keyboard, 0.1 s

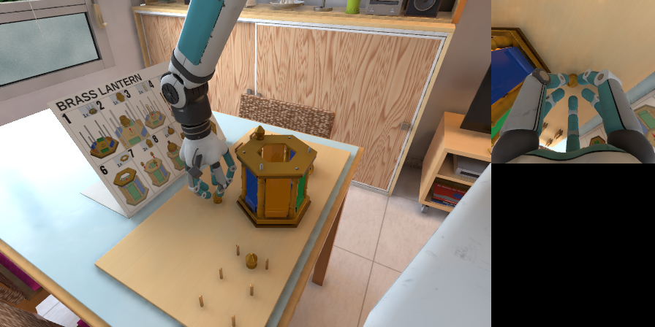R -82 432 514, 14 99 -1, -59 9 81, 32, tips 0 -24 146, 23 -7 146, 14 19 146, -14 19 146, -22 -7 146. Camera 488, -1 58 82, 100 1 0

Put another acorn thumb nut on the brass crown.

> d1 f7
